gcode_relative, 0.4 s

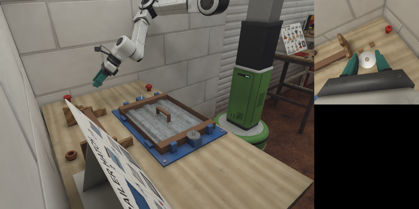R 856 -222 144, 68 -21 -70, -30 -96 0, 49. Base. Camera 1095 696 493, -47 -74 -48, -83 55 -4

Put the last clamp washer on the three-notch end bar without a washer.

G91 G1 X-80.6 Y48.8 Z5.2 A0.0 B0.3 C16.3 S39.2
